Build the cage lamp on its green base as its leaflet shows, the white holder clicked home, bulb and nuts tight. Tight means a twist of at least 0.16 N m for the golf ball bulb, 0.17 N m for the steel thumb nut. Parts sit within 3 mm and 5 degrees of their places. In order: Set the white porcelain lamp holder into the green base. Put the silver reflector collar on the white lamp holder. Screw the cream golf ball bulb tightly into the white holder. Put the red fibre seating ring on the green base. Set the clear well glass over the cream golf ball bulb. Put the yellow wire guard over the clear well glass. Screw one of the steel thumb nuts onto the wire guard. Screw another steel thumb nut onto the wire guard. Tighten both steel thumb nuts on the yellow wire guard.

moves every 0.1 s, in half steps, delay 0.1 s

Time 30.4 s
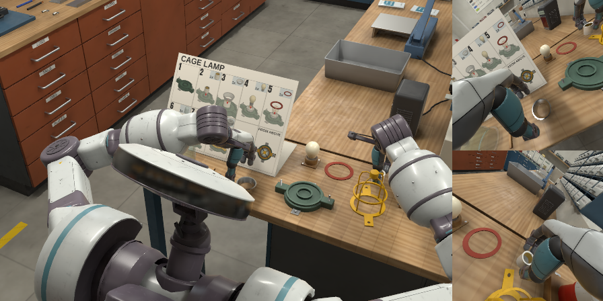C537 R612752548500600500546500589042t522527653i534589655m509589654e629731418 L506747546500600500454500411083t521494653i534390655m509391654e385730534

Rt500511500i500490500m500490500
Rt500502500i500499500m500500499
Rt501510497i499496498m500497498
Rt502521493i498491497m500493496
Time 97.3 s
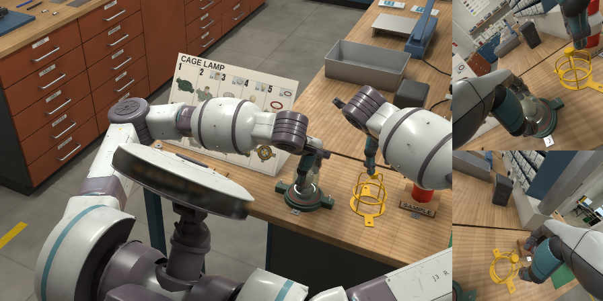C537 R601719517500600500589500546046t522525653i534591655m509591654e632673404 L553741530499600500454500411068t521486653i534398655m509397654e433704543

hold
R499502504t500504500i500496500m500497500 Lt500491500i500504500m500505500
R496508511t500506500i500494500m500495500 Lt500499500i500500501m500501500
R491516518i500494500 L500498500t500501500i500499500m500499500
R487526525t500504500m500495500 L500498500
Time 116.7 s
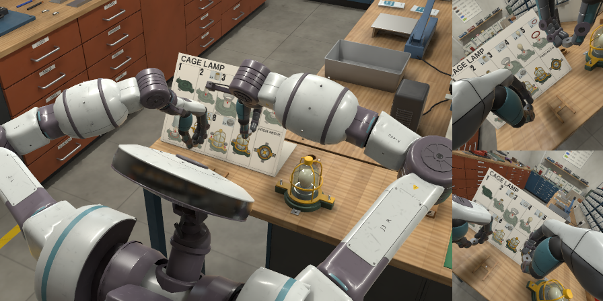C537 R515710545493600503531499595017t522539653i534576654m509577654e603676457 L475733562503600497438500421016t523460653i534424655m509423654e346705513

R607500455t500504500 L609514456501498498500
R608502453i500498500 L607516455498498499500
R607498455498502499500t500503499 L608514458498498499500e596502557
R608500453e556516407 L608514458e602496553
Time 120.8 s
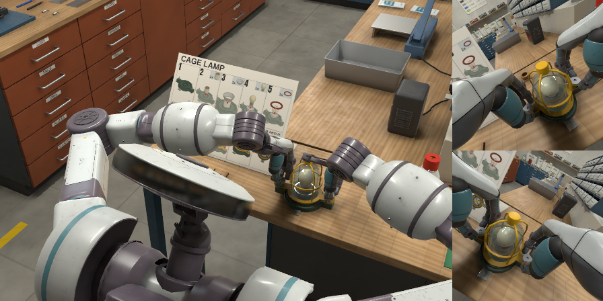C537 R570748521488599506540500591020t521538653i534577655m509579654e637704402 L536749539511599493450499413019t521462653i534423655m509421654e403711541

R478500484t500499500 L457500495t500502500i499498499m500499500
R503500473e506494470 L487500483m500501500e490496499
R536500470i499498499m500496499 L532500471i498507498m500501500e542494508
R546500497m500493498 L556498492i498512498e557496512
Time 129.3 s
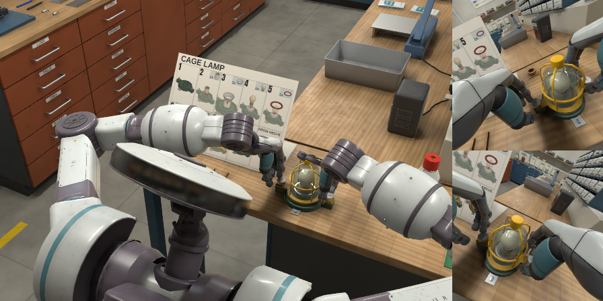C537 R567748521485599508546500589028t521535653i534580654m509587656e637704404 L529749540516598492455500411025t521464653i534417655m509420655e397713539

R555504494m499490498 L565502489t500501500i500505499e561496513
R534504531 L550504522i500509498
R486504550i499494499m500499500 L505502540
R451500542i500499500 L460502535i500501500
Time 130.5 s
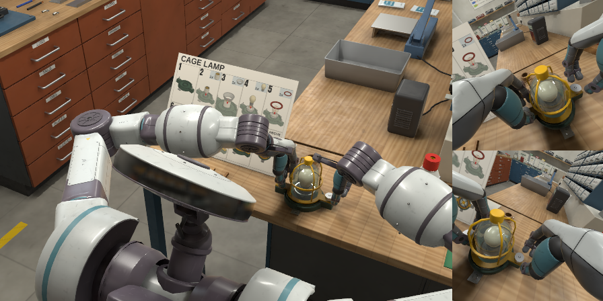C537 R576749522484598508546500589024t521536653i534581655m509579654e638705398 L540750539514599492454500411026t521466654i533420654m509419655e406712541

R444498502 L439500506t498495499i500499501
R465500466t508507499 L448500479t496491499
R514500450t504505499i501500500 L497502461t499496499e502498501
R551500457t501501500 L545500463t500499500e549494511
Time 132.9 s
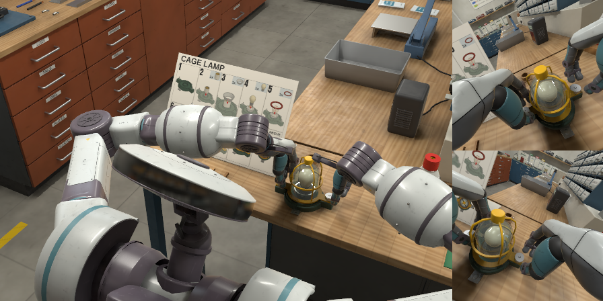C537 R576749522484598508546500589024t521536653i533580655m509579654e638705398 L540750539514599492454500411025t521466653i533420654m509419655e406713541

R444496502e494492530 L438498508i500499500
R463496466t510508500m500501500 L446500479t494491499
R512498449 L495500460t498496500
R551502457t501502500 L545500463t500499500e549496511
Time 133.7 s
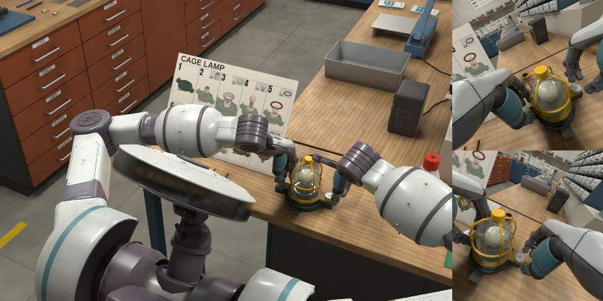C537 R576748522484598508546500589023t522536653i533580655m509579654e638705398 L540749539514599492454500411026t521466654i534420655m509419655e405712541

R444498502 L440500506i500499500
R463498466t510508499e502494488 L448500479t495491498e450498491
R512500449e510494446 L495502460t499496499e499494502
R551500457t501501500e513498433 L543500462t500499500e547496510
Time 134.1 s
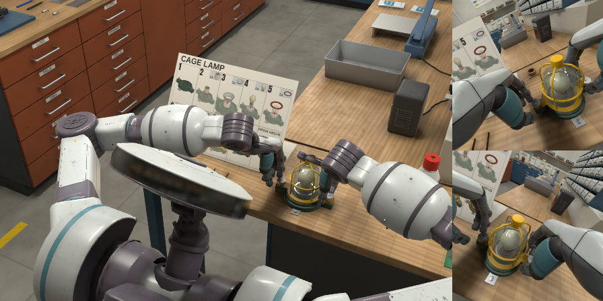C537 R567748521485599508546500589027t522536653i533580655m510587656e637705404 L529750540516598492455500411025t521464653i534418655m509419655e397713539

R555502494m499490497e506502466 L565500489e563500514
R535506532t499499500m499494498e497502514 L555506519i500508499e548502508
R490508552t499500500m500499500e490502554 L509504539t500501500i500504499e496502501
R453502543e487498561 L461502537i500501500e454500492
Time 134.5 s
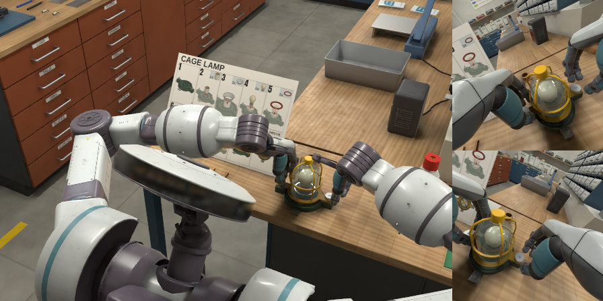C537 R576749522484598508546500589024t522536653i533580655m509579654e638705398 L540750539514599492454500411025t522466654i534420655m509419655e406712541

R444498502e493496532 L438500508t498496499i500499500
R463496466t509508500 L445500481t494492499
R512500449 L497500461
R548502455t501501500 L541500462t500499500
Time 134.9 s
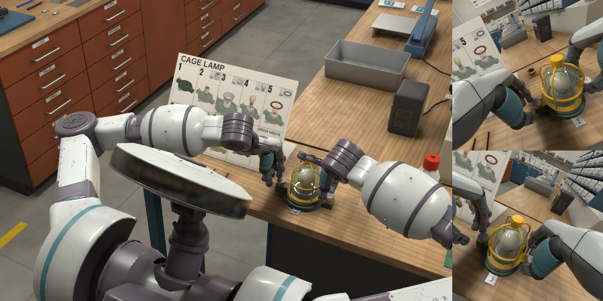C537 R567748521485599508546500589028t521536653i533580655m510587656e637704404 L529750540516598492455500411025t521464653i534418655m509419655e397712539

R535504491m499490497 L546502483
R501506522i499496499m499493497 L522508510i500505500
R482510532m500499500 L506508519t500501500i500503500
Ri500499500 Lm501499501
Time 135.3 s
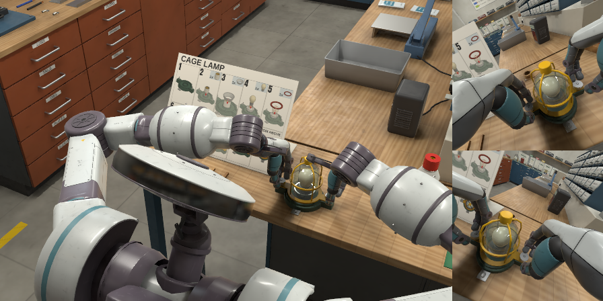C537 R571748520484598508546500589023t522536653i533580654m509579654e638705399 L535749538515599493455500411023t521464653i534420655m508420654e402713541

Rm500501501
Ri500500501 Li500499500
Ri500501500
hold
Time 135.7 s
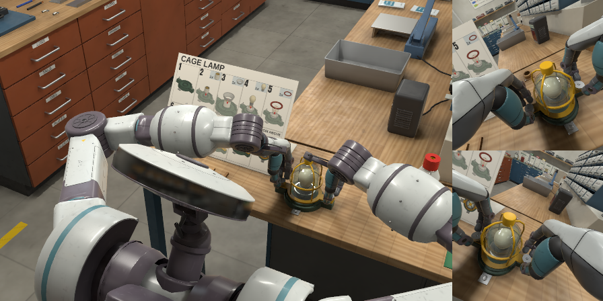C537 R571748521484598508546500589024t522536653i533580655m509580655e637705402 L536749539515599492454500411024t521464653i534421655m509420655e402713541

R496502501 L495502502e492492499
R486500493 L475500500
R478498484 L458498494
R506498472 L487498483
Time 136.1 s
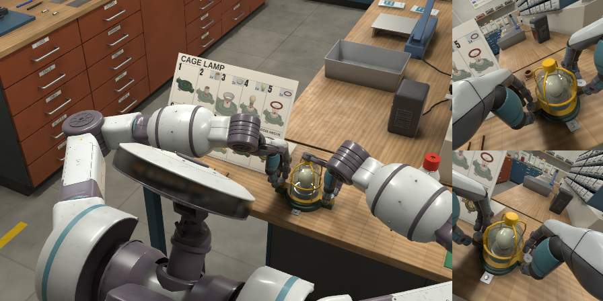C537 R569749521485598508546500589025t522536653i533580654m509582655e637705402 L533750539515599492454500411026t521464653i534417655m509420655e400712540

R536500470m500496498e510496448 L533502473
R547502498m500492497 L558502493i499509498
R535506532i499495500 L550504522i499510498e540498508
R492508552i499497500m500499500 L509502539i499504499m501502499e494496500
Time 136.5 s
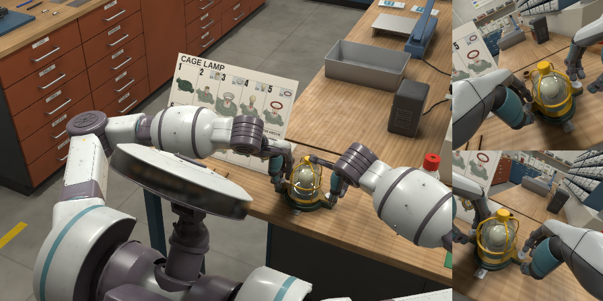C537 R575748519485598508546500589025t522536653i534581655m509580654e638704396 L538749538515599492455500411025t521464653i534420654m509418655e404713541

R453502543i500499500m500501501 L462502535i500499500e454498492
R444498502 L438500508t499495499e438502489
R463498466t509508499 L445500481t496491498e453502490
R512500449 L497500461t499496499e502500501
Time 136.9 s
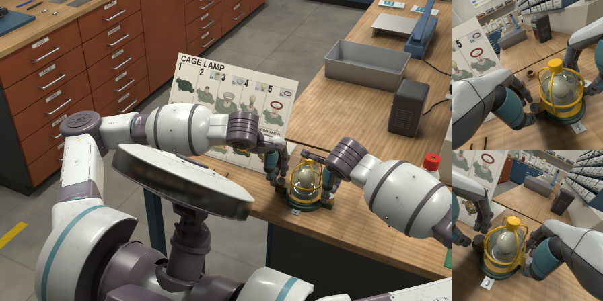C537 R568748523485599508546500589026t520534654i534580655m509580655e637705405 L531750541515599492455500411025t522466653i533420654m509420654e399712540

R551502457t501501500m500497499 L546500461t500499500e549498511
R555504494t499500500m499490497 L565502489
R535508534t499499500 L551510524i501503500
R490510554i499500500m500499500 L509508541
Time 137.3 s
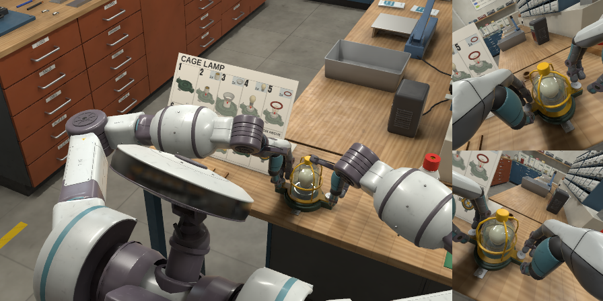C537 R575748519484598509546499589023t522536653i534580655m509580654e638705396 L538749537515599493455501411024t521464653i533420654m509418655e403712541

R452504545 L463504538i500500501
R445496500m500501500e494492530 L439500506i500499500e441498488
R463496466t509508500 L444502478t493492498e451496489
R511498451 L494502462t497496499e500496500
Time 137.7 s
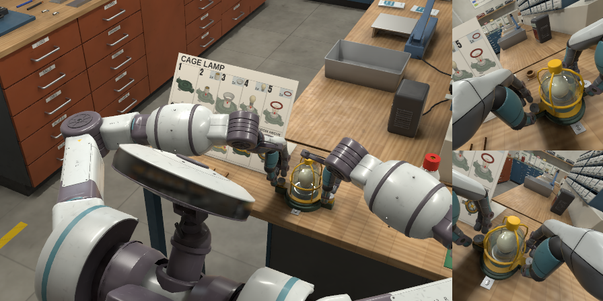C537 R568748523485599508546500589026t520533653i533580655m509580655e637705405 L531750541515599492455500411025t522466653i534420655m509419654e399713540

R551502459t501502500 L545500463t500499500e549500511
R555504494m499490497 L565500489i500505499e566500513
R535508532t499499500m500494498 L552506521t501501500e546502508
R490510552m500499500 L508504539e498500499
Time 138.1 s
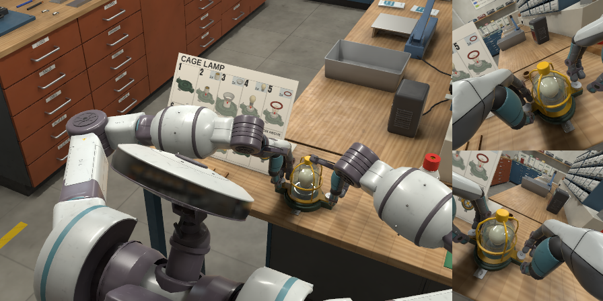C537 R575748519484598508546500589023t522536653i534580654m509580654e638704396 L538749537515599493455500411025t521464653i534419654m509418655e403712541

R453504543 L461504537i499500500e454500492
R444498502 L438500508
R463498466t509508500 L445500481t494492499i500499500
R511498451 L497500461t498496500
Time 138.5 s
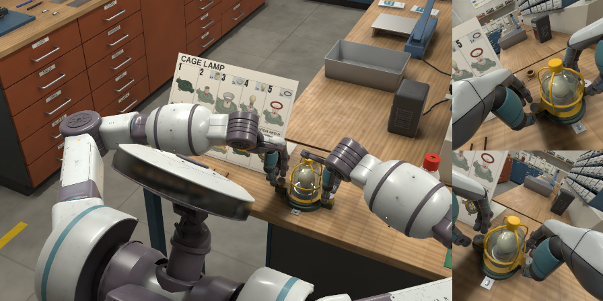C537 R568749523485599508546500589026t520533653i533580654m509580654e637705405 L531750541515599492455500411026t522466653i533420654m509419654e399712540

R551500457t501502500 L546500461t500499500
R555504494m499490497 L565502489i500503500e566496513
R535508532t499499500m500494498 L551510524i500503500e542496508
R490510554m500499500 L509508541
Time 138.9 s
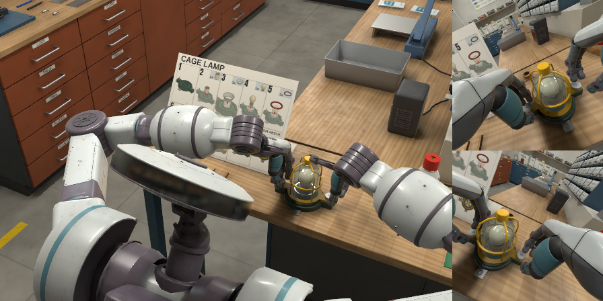C537 R575748519484598509546499589023t522537653i534580654m509580654e638705396 L537749537515599493455500411025t521464653i534420654m509418655e403713541

R455502543e487492561 L463504538
R445496500 L440500508
R463496466t509508499m500501500 L445500481t492493499
R511500451t505506499 L495502460
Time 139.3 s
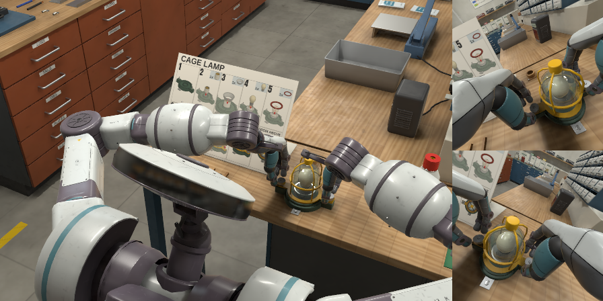C537 R568748523485599508546500589027t520533654i533580655m509580655e637704404 L531750541515599492455500411025t522466653i534420654m509419654e399712540

R551502459t501501500m500496499 L545500463t499499500i500499500e549498511
R555504494m499490497 L565502489t501500500i500503500e563496514
R535506532m499494498 L551510522e543500509
R490510554m500499500 L512510538e500504500
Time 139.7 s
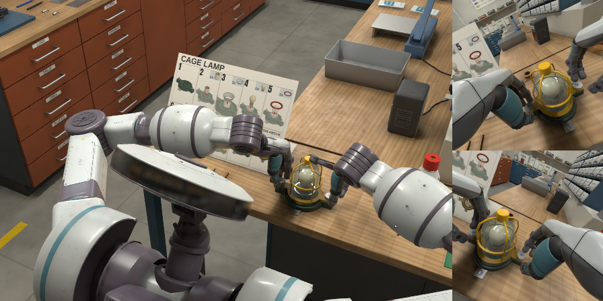C537 R574748519485598508546500589024t522536653i534580655m509580654e638705396 L537749538515599493455501411023t521464653i533420655m509420654e403712541

R455502543 L468506537e458502492
R447498500m500501501 L440500506e436500488
R463496466t509508499 L443500480t493492498
R511500451t504506499 L494500462
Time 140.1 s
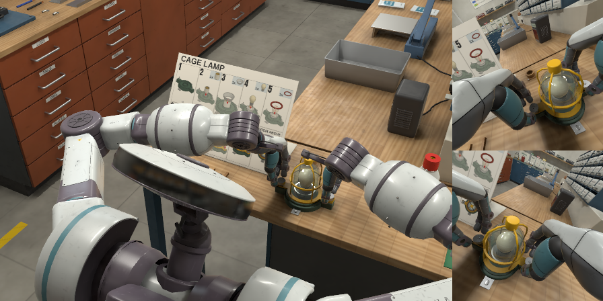C537 R568749523485599508546500589026t520533654i533580655m509580655e637705405 L532750541515599492455500411025t522466654i534420655m509420654e399712540

R549500458t501502500 L545500463t499499500
R555502494t499500500m500490497e505496468 L565502489
R535506532 L550506520i500508498
R488508551m500499499 L508504539i500503499m500502500
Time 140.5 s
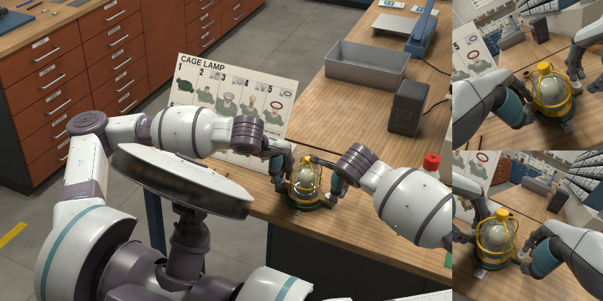C537 R575748519484598508546500589024t522536653i534581655m509580655e638705396 L538749538515599493455500411025t521464653i534419655m509418655e403713541

R453502543m500501500 L462502535i500500499e456496493
R446498502 L440500508t499496499i500499500e440494489
R465498466t509507500 L445502481t495492498e448498490
R512498449t505505499 L497500461t499497499e504500501
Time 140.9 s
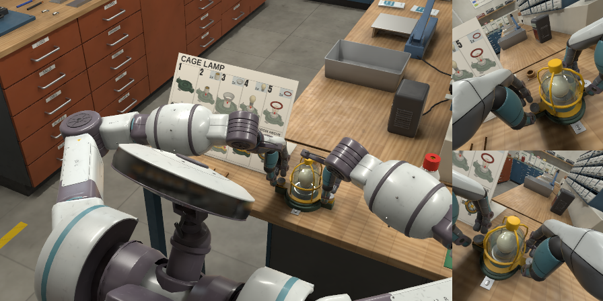C537 R568749523485599507546500589026t520534653i533580655m509580654e637705405 L531750541515599492455500411025t522465654i534420654m509420655e399712540

R547498457t501501500 L543498462e547498510
R533502490m499490497 L548500483
R501506522m499493498 L522508510i500506500
R482510532m500499500 L504508518i500503500
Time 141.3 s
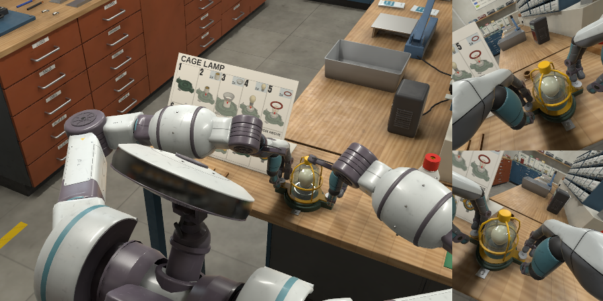C537 R572747519484598509546499589024t522536653i533579654m509580654e638705397 L536749537515599493455501411025t521464653i534419654m508418655e402712541

Lt500501500i500501500
Li500499500
hold
hold
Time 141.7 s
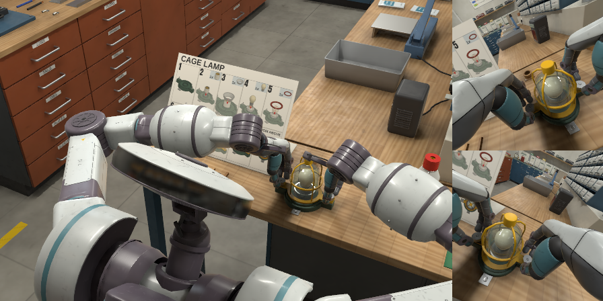C537 R570749522485599508546500589024t522535653i533580654m509580654e637705402 L536750539515599492454500411024t521464653i534420655m509420655e402713541

hold
R499498502t500499500i500502500m500502500 L499498504t500502501i500498500m500498500
R503492499t500496500i500505500m500504500 L499492502t500504501i500496500m500496500
R504484495m500504500 L496482501t500503500
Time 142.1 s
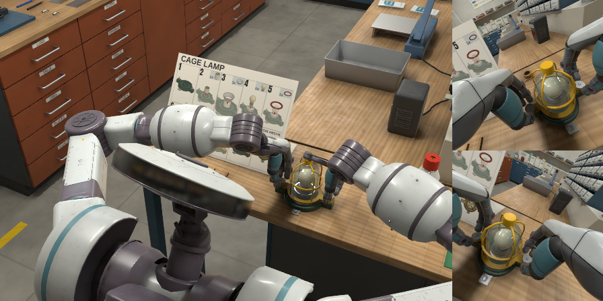C537 R570748522485598508546500589025t522535653i533581654m509581654e637705402 L536749539515599492454500411026t521466653i534419655m509419655e402712541

R508476490500498500500 L490476499502502501500
R514464477499494497500e506478472 L473464499503506503500
R526454463498490493500e508472454 L453456500502510505500
R540448442495486490500 L428448500504514508500
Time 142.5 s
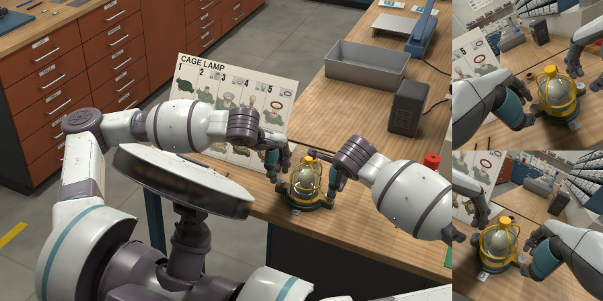C537 R573743519486599507543500590032t522532653i533584654m509584654e638703399 L532744539513599493452500412031t521468653i534416655m509416655e400710540

R546444429495482490500 L413442499505518510500e419460478
R553444421495480490500 L405446498506520513500
R554446419496480488500 L405446498506520513500
R552452425494482487500 L410452498507518511500
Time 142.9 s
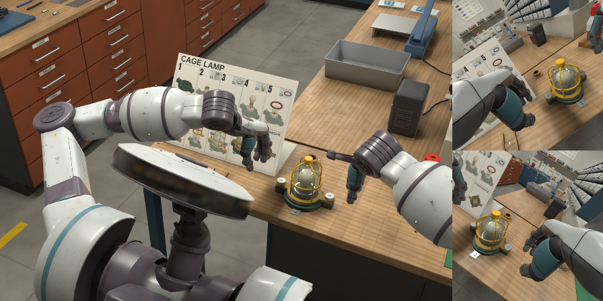C537 R583731504493600503532499595033t522531653i533585654m509584654e640698383 L514733539506600496441500419031t521468653i534416655m509416655e385703536

R546458436495484490500 L420456499507516511500
R534468453494488492500 L440470502504512508500
R524480468496492494500 L461480501502508507500
R512492485 L480492502
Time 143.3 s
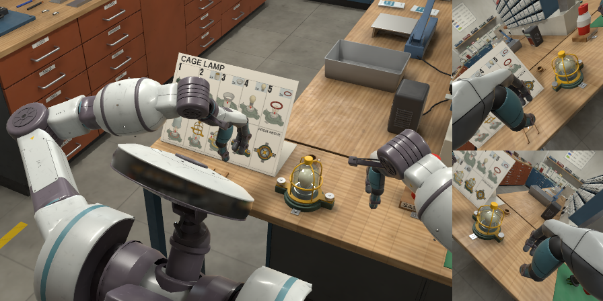C537 R591723492500600501522499598033t522531653i533585654m509584654e639697368 L500725539501600500434500425031t521468653i534416655m509416655e371700530

R506498496
hold
hold
hold
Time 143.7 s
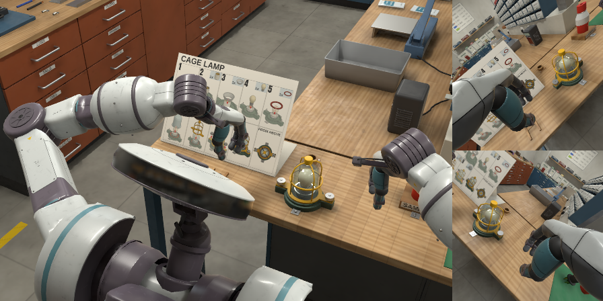C537 R592723491500600500521500598033t522531653i533585654m509584654e639697366 L498724539499600500433499426031t521468653i534416655m509416655e369700529

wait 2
R501500498 L501498498
Le496492499
R501500498
hold
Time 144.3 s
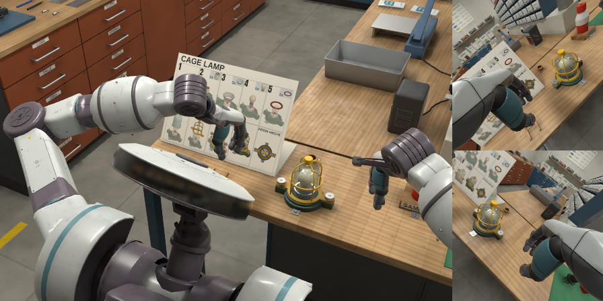C537 R592723491500600500521500598033t522531653i533585654m509584654e639697366 L498724539499600500433499426031t521468653i534416655m509416655e369699529

hold
hold
hold
hold
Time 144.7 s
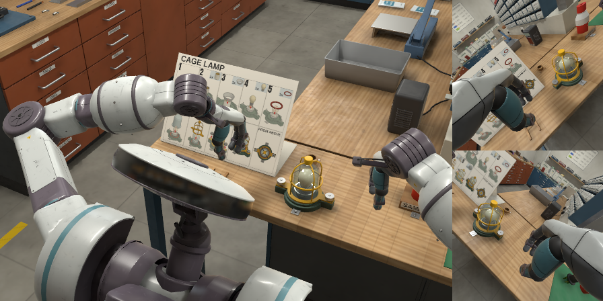C537 R592723490500600500521500598033t522531653i533585654m509584654e639697366 L498724539499600500433499426031t521468653i534416655m509416655e369699529

hold
hold
hold
hold
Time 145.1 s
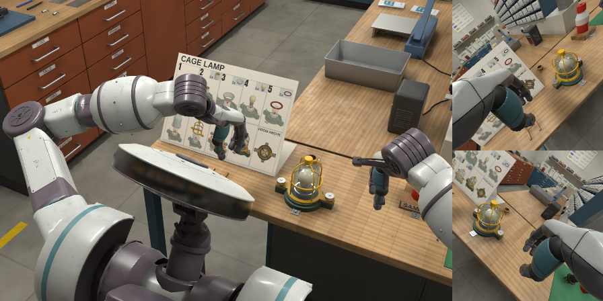C537 R592723490500600500521500598033t522531653i533585654m509584654e639697366 L498724539499600500433499426031t521468653i534416655m509416655e369699529

done
